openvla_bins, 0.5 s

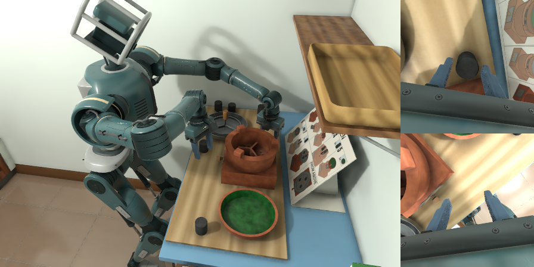R 13 63 1049, 14 85 51, -65 47 -60, 62. L 312 16 1295, 10 73 68, 76 38 -52, 54. Base. Camera 876, -2 -79 -61

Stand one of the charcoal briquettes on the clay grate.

128 128 128 128 128 128 144 128 126 125 129 130 129 71 128 128 128
